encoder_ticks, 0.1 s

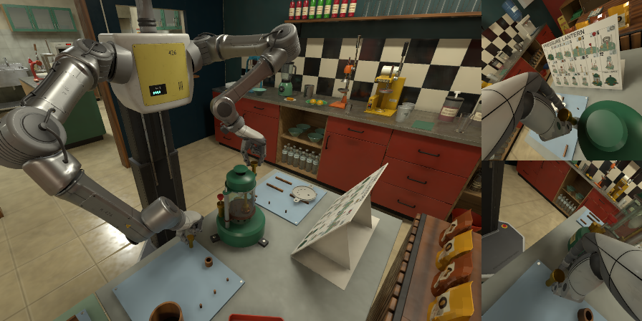R joints 60 53 -118 89 -24 21 62, 451 -192 60, -2 0 -100, -18 98 0, 12, tips 15 31 134, 17 70 136, 7 48 67, -11 46 60. L joints 94 32 -112 128 61 -92 166, 521 78 282, 0 0 -100, -70 -71 0, 12, tips 15 -31 134, 16 -70 136, 7 -49 67, -11 -46 60. Torso joints 910. Base. Camera 980 -506 700, -59 65 -48, 74 67 0
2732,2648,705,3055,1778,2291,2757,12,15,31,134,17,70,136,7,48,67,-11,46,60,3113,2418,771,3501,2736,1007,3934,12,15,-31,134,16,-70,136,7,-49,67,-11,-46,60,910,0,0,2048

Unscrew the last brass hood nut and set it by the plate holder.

2733,2648,704,3056,1778,2290,2758,13,15,31,134,17,70,136,7,48,68,-11,45,61,3117,2444,726,3533,2615,1057,3834,13,15,-31,134,16,-69,136,7,-48,68,-11,-45,61,911,0,0,2048
